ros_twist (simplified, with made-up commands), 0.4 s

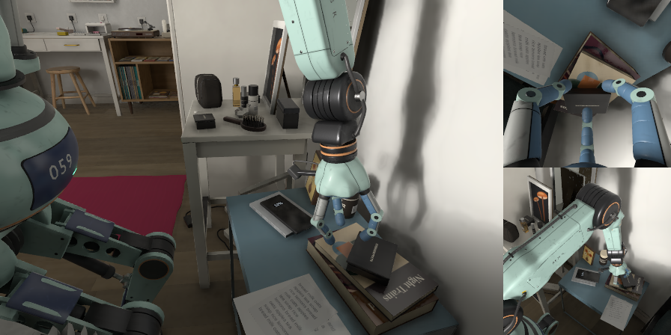R 528 -56 560, 18 -15 -97, 92 37 11, 54, tips 0 -35 147, 30 17 146, -30 18 147. Camera 308 -437 917, 9 87 -48, 99 -10 1

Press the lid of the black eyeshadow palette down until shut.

twist: {linear: {x: -0.002, y: 0.001, z: 0.052}, angular: {x: -0.08, y: -0.09, z: 0.00}}
gripper: {position: 0.115}
thumb: {thumb_x: 0.000, thumb_y: -0.087, thumb_z: -0.001}
index: {index_x: 0.074, index_y: 0.044, index_z: 0.000}
middle: {middle_x: -0.076, middle_y: 0.042, middle_z: -0.001}
